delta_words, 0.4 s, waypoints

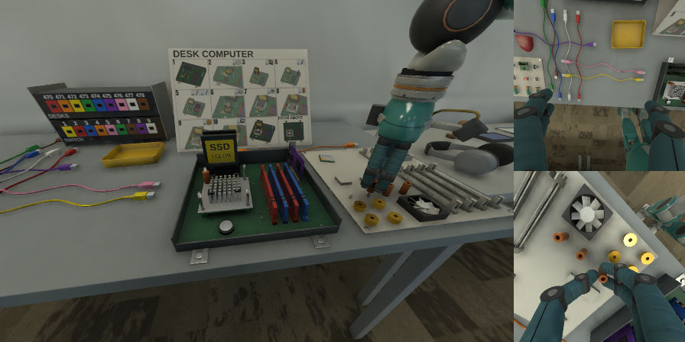R 223 192 263, 0 100 1, -61 1 -79, 2, tips 0 -10 145, 12 9 146, -12 10 147. L -425 -78 258, -1 100 0, 99 1 14, 126, tips 0 75 145, 12 -74 147, -12 -74 147. Base. Head -8 33. Camera 235, 0 54 84, 100 0 0

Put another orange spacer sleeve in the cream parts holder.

R right 3 down 8 close 1t500501499i500500500m500499500 B500500500
